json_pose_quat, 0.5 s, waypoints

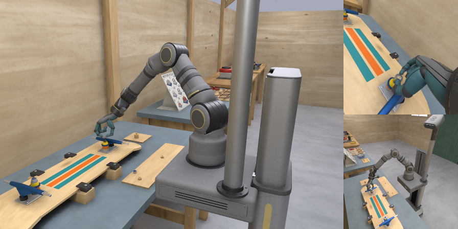R 545 -56 118, -9 24 -97, 94 34 0, 8, tips 14 24 91, 15 52 92, 6 37 57. Base. Camera -159 841 559, 37 -88 -29, -92 -39 1
{"arm": {"position": [0.545, -0.056, 0.118], "rotation": [0.106, -0.570, -0.812, -0.073], "gripper": 0.008, "thumb": [0.014, 0.024, 0.091], "index": [0.015, 0.052, 0.092], "middle": [0.006, 0.037, 0.057]}, "base": [0.000, 0.000, 0.000]}

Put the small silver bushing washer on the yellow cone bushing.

{"arm": {"position": [0.544, -0.057, 0.110], "gripper": 0.005, "thumb": [0.014, 0.026, 0.089], "index": [0.015, 0.049, 0.091]}}
